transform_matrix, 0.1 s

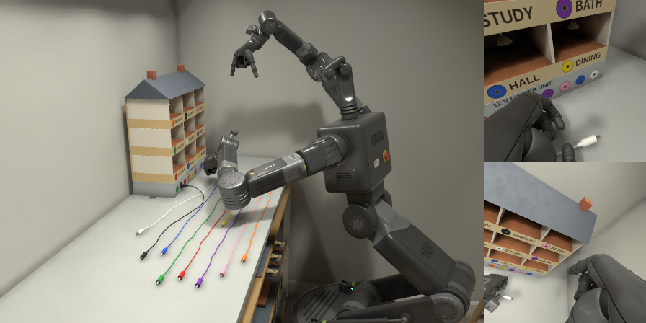R 498 83 447, 0 0 -100, 100 0 0, 72, tips 15 -12 123, 15 106 124, 6 44 74, -10 40 66, -21 39 60. L 582 156 33, 9 -52 -85, -98 -18 0, 11, tips 17 -28 106, 17 -65 108, 7 -43 74, -10 -41 66, -22 -39 60. Base. Camera -464 1467 602, 55 -78 -30, -82 -57 -1
right matrix: 0.000 1.000 -0.002 0.498 1.000 0.000 -0.001 0.083 -0.001 -0.002 -1.000 0.447; gripper: 0.072; thumb: 0.015 -0.012 0.123; index: 0.015 0.106 0.124; middle: 0.006 0.044 0.074; ring: -0.010 0.040 0.066; little: -0.021 0.039 0.060
left matrix: 0.150 -0.984 0.095 0.582 -0.834 -0.177 -0.523 0.156 0.531 -0.001 -0.847 0.033; gripper: 0.011; thumb: 0.017 -0.028 0.106; index: 0.017 -0.065 0.108; middle: 0.007 -0.043 0.074; ring: -0.010 -0.041 0.066; little: -0.022 -0.039 0.060
base: 0.000 0.000 0.000

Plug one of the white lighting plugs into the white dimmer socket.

right matrix: 0.000 1.000 -0.002 0.498 1.000 0.000 -0.003 0.083 -0.003 -0.002 -1.000 0.447; middle: 0.006 0.044 0.075
left matrix: 0.158 -0.983 0.098 0.583 -0.832 -0.186 -0.523 0.150 0.532 0.000 -0.847 0.029; little: -0.021 -0.039 0.060
